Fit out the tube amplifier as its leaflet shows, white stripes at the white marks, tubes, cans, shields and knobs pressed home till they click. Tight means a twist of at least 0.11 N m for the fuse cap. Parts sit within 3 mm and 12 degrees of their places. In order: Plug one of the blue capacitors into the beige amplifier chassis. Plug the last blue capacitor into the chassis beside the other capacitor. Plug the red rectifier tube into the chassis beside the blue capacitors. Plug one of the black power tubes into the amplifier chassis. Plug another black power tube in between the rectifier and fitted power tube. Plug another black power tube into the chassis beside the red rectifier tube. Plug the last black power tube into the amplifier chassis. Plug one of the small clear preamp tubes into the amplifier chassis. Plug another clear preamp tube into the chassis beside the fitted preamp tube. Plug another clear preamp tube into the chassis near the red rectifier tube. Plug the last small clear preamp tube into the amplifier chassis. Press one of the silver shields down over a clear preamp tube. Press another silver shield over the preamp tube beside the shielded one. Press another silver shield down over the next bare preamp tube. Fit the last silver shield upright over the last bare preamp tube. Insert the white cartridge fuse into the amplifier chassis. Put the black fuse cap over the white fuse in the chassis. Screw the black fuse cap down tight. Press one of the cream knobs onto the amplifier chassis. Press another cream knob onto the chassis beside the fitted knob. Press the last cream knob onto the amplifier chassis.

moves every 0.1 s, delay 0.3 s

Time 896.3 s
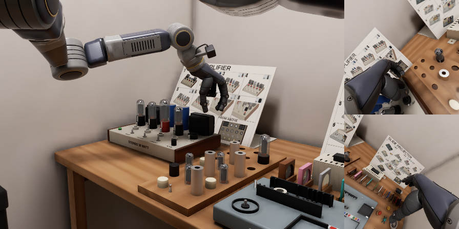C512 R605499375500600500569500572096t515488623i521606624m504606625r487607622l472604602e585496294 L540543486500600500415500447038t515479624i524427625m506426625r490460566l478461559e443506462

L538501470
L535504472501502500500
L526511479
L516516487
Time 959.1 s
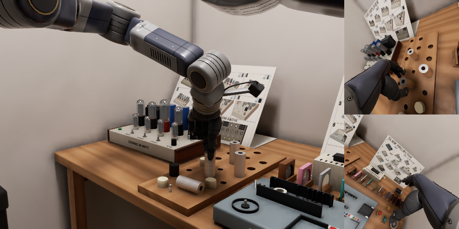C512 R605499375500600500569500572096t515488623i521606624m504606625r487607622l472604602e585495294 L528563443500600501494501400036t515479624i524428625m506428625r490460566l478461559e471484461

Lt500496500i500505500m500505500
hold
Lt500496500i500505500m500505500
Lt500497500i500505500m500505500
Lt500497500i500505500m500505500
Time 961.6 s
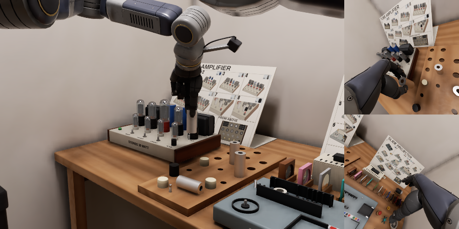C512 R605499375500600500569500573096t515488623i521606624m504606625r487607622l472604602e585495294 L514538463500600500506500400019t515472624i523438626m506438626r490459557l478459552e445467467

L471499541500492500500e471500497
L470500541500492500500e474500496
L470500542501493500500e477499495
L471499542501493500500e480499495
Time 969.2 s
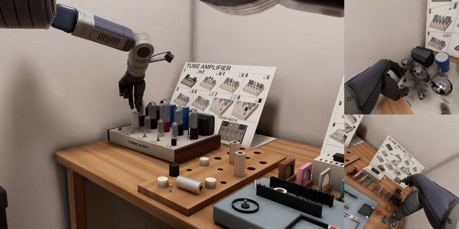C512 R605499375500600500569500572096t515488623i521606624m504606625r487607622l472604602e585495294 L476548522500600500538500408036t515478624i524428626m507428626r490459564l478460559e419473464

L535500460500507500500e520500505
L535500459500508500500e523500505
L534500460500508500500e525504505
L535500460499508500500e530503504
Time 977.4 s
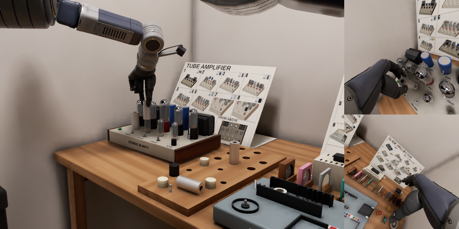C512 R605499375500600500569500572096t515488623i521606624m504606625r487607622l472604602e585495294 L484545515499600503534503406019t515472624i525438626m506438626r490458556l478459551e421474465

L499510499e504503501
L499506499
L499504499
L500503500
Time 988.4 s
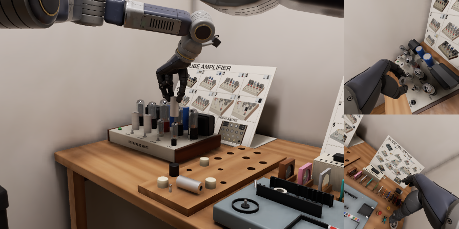C512 R605499375500600500569500572096t515488623i521606624m504606625r487607622l472604602e585495294 L502537499500600500575500434019t515472624i524438626m507438625r490458556l478458551e447474467

Le500500500
L498501500
hold
hold
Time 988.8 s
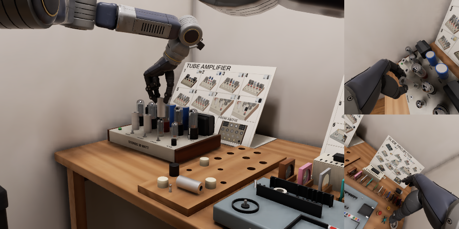C512 R605499375500600500569500572096t515488623i521606624m504606625r487607622l472604602e585495294 L495540505500600500580500440019t515472624i524438626m507438625r490458556l478458551e443475468

hold
hold
L500499499
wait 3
L498500498503500500500
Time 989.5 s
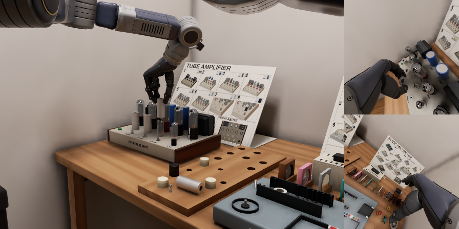C512 R605499375500600500569500572096t515488623i521606624m504606625r487607622l472604602e585495294 L496540505500600500580500440019t515472624i524438626m507438625r490458556l478458551e444475468

L497501497505500499500
L498502498
L498503499501500500500
L499506499
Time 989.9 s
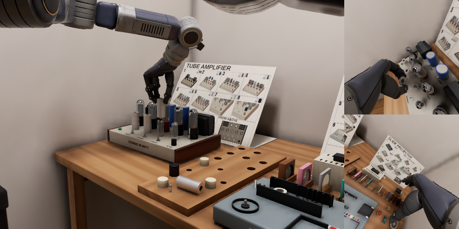C512 R605499375500600500569500572096t515488623i521606624m504606625r487607622l472604602e585495294 L495540504500600504580502440019t515472624i524438626m507438625r490458556l478458551e443475468

L499508499
L499512500m499508497r500499500
L499515500
L499516499
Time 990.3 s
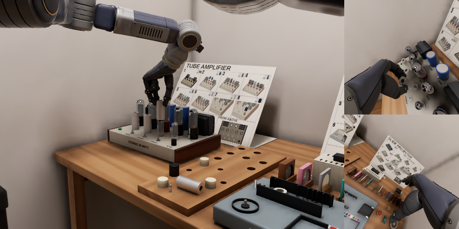C512 R605499375500600500569500572096t515488623i521606624m504606625r487607622l472604602e585495294 L495543504500600504580503440019t515472624i524438626m507438625r490458556l478458551e443477468

L499516499e505506500
L499513499
L500509499
L499507499
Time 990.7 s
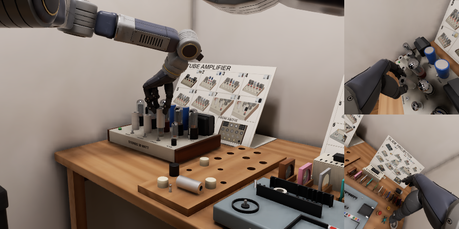C512 R605499375500600500569500573096t515488623i521606624m504606625r487607622l472604602e585495294 L495550504500600504580503440019t515472624i524438626m506438625r490457556l478458551e444480468

L499505499
L499503500
L499503500
hold
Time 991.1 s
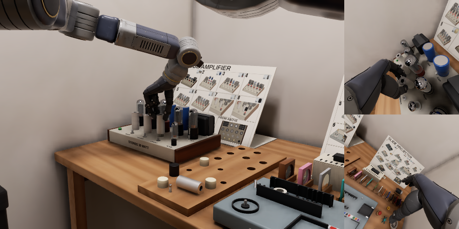C512 R605499375500600500569500573096t515488623i521606624m504606625r487607622l472604602e585495294 L495554504500600504580503440019t515472624i524438626m506438625r490457556l478458551e444482467

hold
hold
L499501499t503478493i497514495m500510496
L499502499t504466486i496520492m499515493l501500501
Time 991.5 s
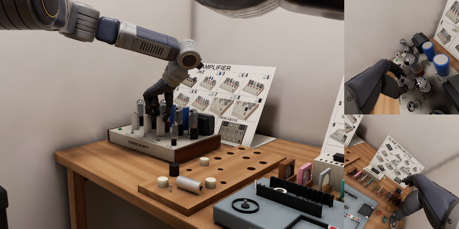C512 R605499375500600500569500572096t515488623i521606624m504606625r487607622l472604602e585495294 L495555504500600504580503440019t515472624i524438626m506438625r490457556l478458551e444483467

L499505499t505464484i496521491m499517492
L499508499t505463483i497522491
L499510499i497522491
L499512499l500500499
hold
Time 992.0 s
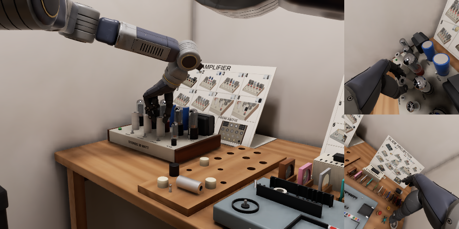C512 R605499375500600500569500572096t515488623i521606624m504606625r487607622l472604602e585495294 L495556505500600505580503440017t515471624i523438626m505439625r490457556l478458551e444484467

L499511499t504464484i494520492m500518492
hold
hold
L499505499
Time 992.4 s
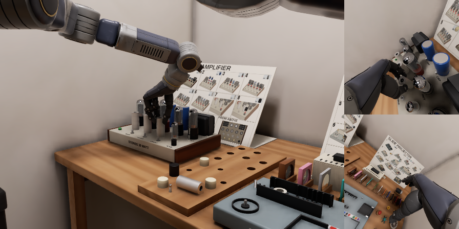C512 R605499374500600500569500572096t515488623i521606624m504606625r487607622l472604602e586495294 L495556504500600506580503441017t515470624i526438626m505439625r490457556l478458551e445485467

L498501499
L498498499
L498496499
Lt505467486i497520492m503515492
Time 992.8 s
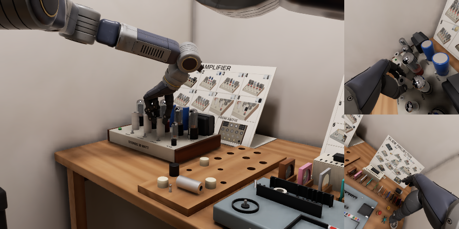C512 R605500375500600500569500572096t515488623i521606624m504606625r487607622l472604602e586496294 L495556505500600505580503440016t514470624i524437626m503440625r490457556l478458551e445484467

Lt504472490i498517494m503512494
hold
L500497500t503468487i496518493m500515492
Lt502474490i496514495m500512494
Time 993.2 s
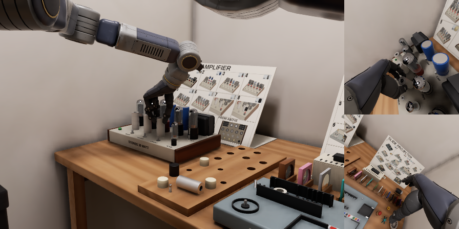C512 R605499375500600500569500573096t515488623i521606624m504606625r487607622l472604602e586495294 L495556504500600504580503440017t515471624i524438626m505440625r490457556l478458551e444484467

Lt501491498i498505499m500504498
Lt500501500i500499500m500499500
Lt500502500i500498500m500498500
Lt500503500i500497500m500497500
Lt501504500i500496500m500497500
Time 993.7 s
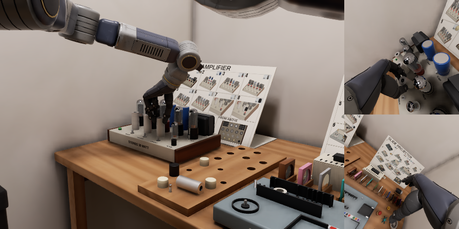C512 R605499375500600500569500572096t515488623i521606624m504606625r487607622l472604602e585495294 L495556504500600504580503440019t515472624i525437626m506439626r490457556l478458551e444484467

Lt500507499i499493499m500492499r500502504l500502504
Lt500504500r500501503l500501503
Lt500501500i499497499m500495499r500502507l501502506
Li499499500r500500504l501501502
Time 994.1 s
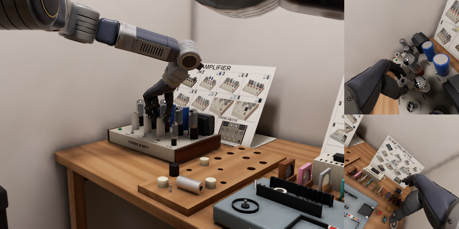C512 R605499375500600500569500572096t515488623i521606624m504606625r487607622l472604602e585495294 L495555505500600505580503440027t515475624i525433626m506435626r490457556l478458551e444484467

L499499499r500500504l500500502
L499494499t500499500r500500502l500500502e501494500
L499489499t500501500r500500502
L499488499t500501500r500500502
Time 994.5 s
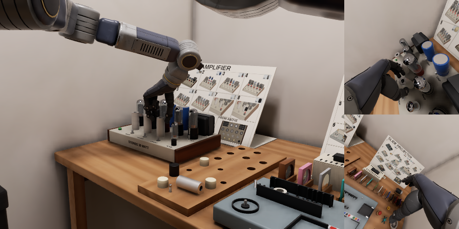C512 R605499375500600500569500572096t515488623i521606624m504606625r487607622l472604602e585495294 L495555504500600505580503440034t515478624i524429625m506429625r490459562l478461556e444484467

L499488497500501500500r500500502l501500502
L500484491500504501500r500501501
L501482483500507503500r500501501
L503487472501512505500
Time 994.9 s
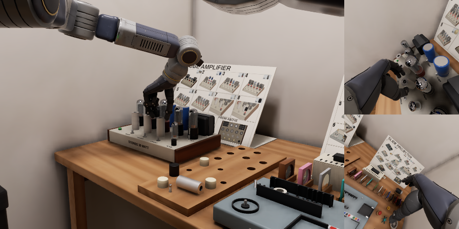C512 R605499375500600500569500572096t515488623i521606624m504606625r487607622l472604602e585495294 L495551504500600505580503440035t515478624i524429625m506429625r490459565l478461558e443481468

Re501500501 L505493463501516507500e504490500
L505496461500517507500e510486499
L505496462500517507500e512482499
L505497463500516507500e516480498
